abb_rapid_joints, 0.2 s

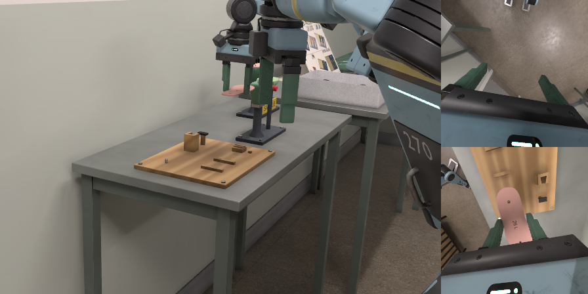R joints 54 116 -32 104 112 -80 127, 341 -591 179, 0 -1 -100, 80 -61 1, 49. L joints 144 21 -86 100 -64 98 -98, 430 46 282, 0 0 -100, 0 100 0, 110. Torso joints 378. Base. Camera 693 882 478, -20 -93 -29, -98 20 5
T_ROB_R: MoveAbsJ [54.2,116.1,-32.1,103.7,111.7,-80.1,126.5], vmax, fine, tool0;
T_ROB_R: g_MoveTo 49.2;
T_ROB_L: MoveAbsJ [144.3,20.7,-86.2,100.0,-64.4,97.9,-98.2], vmax, fine, tool0;
T_ROB_L: g_MoveTo 110.0;
Set_torso [378.0];
Set_base [0.0,0.0,0.0];

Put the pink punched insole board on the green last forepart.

T_ROB_R: MoveAbsJ [58.8,119.7,-37.8,98.8,114.1,-82.1,117.7], vmax, fine, tool0;
T_ROB_R: g_MoveTo 39.6;
T_ROB_L: MoveAbsJ [144.3,20.7,-86.2,99.9,-64.4,97.9,-98.1], vmax, fine, tool0;
Set_base [-0.1,-0.2,0.0];
